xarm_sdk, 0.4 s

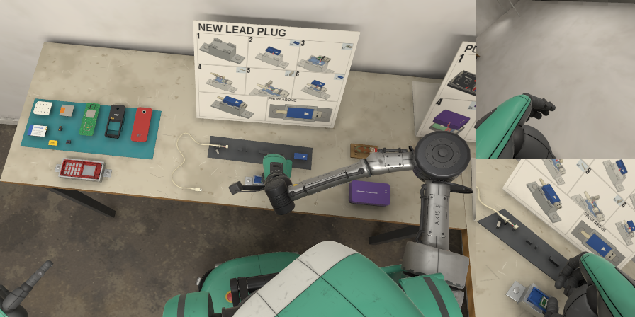R 420 -19 28, 0 1 -100, 97 -22 0, 6, tips 18 32 109, 18 62 108, 6 44 74, -10 40 66, -22 39 60. L 264 548 247, 88 -48 6, -43 -83 -35, 96, tips 15 12 123, 21 -106 124, 4 -106 125, -13 -107 122, -28 -104 102. Camera 166 113 1012, 30 -5 -95, -14 -99 1
right.set_servo_cartesian([420.1, -18.9, 27.9, -179.8, -0.4, 77.1])
right.set_gripper_position(55)
right.move_thumb(18.3, 31.5, 108.6)
right.move_index(17.9, 62.0, 108.0)
right.move_middle(6.5, 43.5, 74.0)
right.move_ring(-10.1, 40.5, 66.0)
right.move_little(-21.6, 38.7, 59.6)
left.set_servo_cartesian([263.7, 547.7, 247.3, -80.2, -69.2, -127.7])
left.set_gripper_position(850)
left.move_thumb(15.0, 12.0, 123.1)
left.move_index(21.1, -105.6, 124.2)
left.move_middle(4.0, -106.2, 125.3)
left.move_ring(-12.6, -106.9, 121.5)
left.move_little(-28.1, -104.4, 102.2)

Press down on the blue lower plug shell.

right.set_servo_cartesian([404.4, -24.6, 39.6, -180.3, 0.1, 76.6])
right.set_gripper_position(60)
right.move_thumb(18.1, 31.8, 106.9)
right.move_index(18.3, 62.3, 107.9)
right.move_middle(6.4, 43.8, 73.5)
right.move_ring(-10.1, 40.6, 65.9)
right.move_little(-21.1, 39.1, 59.0)
left.set_servo_cartesian([262.9, 547.8, 247.7, -80.1, -69.2, -127.8])
